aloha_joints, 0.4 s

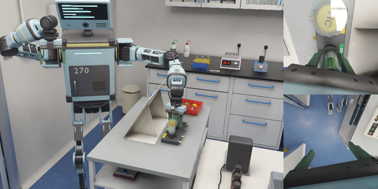R joints 122 38 -73 101 -65 115 -109, 389 -187 431, 0 0 -100, 0 100 0, 110. L joints 101 58 -111 73 -84 70 -29, 504 486 68, 0 1 -100, -67 -74 0, 56. Torso joints 504. Base. Camera 1985 36 840, -92 15 -36, 16 99 1
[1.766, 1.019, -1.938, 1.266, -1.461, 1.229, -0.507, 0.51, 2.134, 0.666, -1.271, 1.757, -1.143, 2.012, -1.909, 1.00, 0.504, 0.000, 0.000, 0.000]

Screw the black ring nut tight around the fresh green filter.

[1.732, 1.026, -1.889, 1.262, -1.477, 1.248, -1.429, 0.42, 2.131, 0.666, -1.272, 1.757, -1.144, 2.010, -1.910, 1.00, 0.505, 0.000, 0.000, 0.000]
